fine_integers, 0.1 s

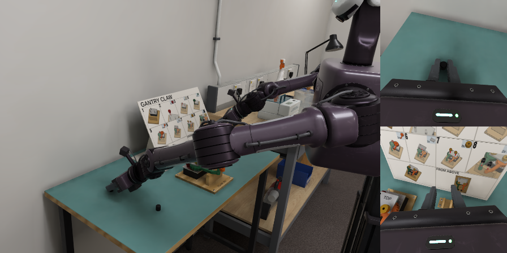R 493 -326 149, 77 1 -64, 1 -100 0, 31. L 746 111 21, 79 -11 -61, -14 -99 0, 15. Base. Camera 229 920 604, 27 -90 -35, -95 -31 6
49337,-32575,14915,-28400,-225,-13360,3150,74575,11083,2072,27586,-1883,13619,1518,0,0,0

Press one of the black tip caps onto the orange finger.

49333,-32579,14916,-28398,-225,-13362,3150,74352,10889,3568,27576,-1875,13618,0,-2,-4,-3
